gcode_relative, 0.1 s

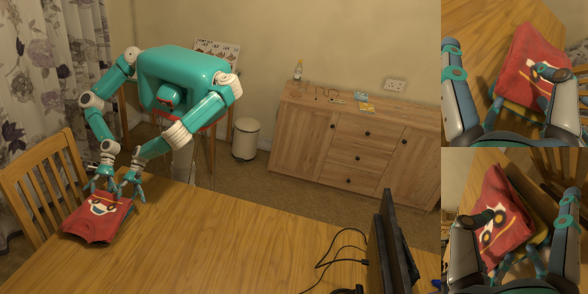R 504 -80 67, 68 33 -66, -69 -3 -73, 75, tips 0 -50 123, 91 0 113, 0 38 121, -90 0 114. L 468 43 69, 75 20 -63, 65 0 76, 71, tips 0 49 123, 95 0 109, 0 -36 121, -95 0 110. Base. Camera 1120 868 1056, -72 -41 -56, -53 84 7

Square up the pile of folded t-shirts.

T1 G91 G1 X0.0 Y0.0 Z0.0 A0.0 B0.0 C0.0 S110.9
T1 M100 (middle) 0.0 2.8 -1.2
T1 M100 (ring) -0.1 0.0 -1.0
T2 G91 G1 X0.0 Y0.0 Z0.0 A0.0 B0.0 C0.0 S109.0
T2 M100 (middle) 0.0 -3.4 -1.3
